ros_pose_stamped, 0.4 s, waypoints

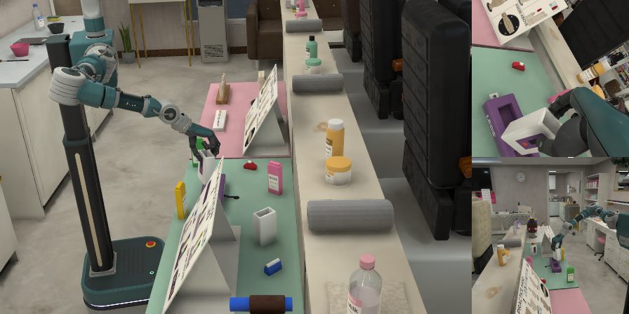R 397 -438 972, 11 -13 -99, 94 33 6, 33, tips 18 24 124, 20 72 127, 4 71 127, -10 40 66, -21 39 60. Base. Camera 275 -2109 1812, 12 88 -45, 99 -16 -5
pose: {position: {x: 0.3966, y: -0.4381, z: 0.9718}, orientation: {x: 0.579, y: 0.811, z: -0.021, w: 0.084}}
gripper: {position: 0.0328}
thumb: {thumb_x: 0.0178, thumb_y: 0.0240, thumb_z: 0.1243}
index: {index_x: 0.0205, index_y: 0.0721, index_z: 0.1267}
middle: {middle_x: 0.0040, middle_y: 0.0715, middle_z: 0.1268}
ring: {ring_x: -0.0096, ring_y: 0.0399, ring_z: 0.0662}
little: {little_x: -0.0207, little_y: 0.0392, little_z: 0.0596}
base: {forward: 0.0000, left: 0.0000, turn_left: 0.000}

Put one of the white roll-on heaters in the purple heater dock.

pose: {position: {x: 0.3965, y: -0.4942, z: 0.9688}, orientation: {x: 0.735, y: 0.668, z: -0.039, w: 0.115}}
gripper: {position: 0.0182}
thumb: {thumb_x: 0.0179, thumb_y: 0.0466, thumb_z: 0.1177}
index: {index_x: 0.0203, index_y: 0.0628, index_z: 0.1250}
middle: {middle_x: 0.0046, middle_y: 0.0621, middle_z: 0.1240}
ring: {ring_x: -0.0097, ring_y: 0.0399, ring_z: 0.0659}
little: {little_x: -0.0211, little_y: 0.0393, little_z: 0.0593}
base: {forward: 0.0000, left: -0.0001, turn_left: 0.000}
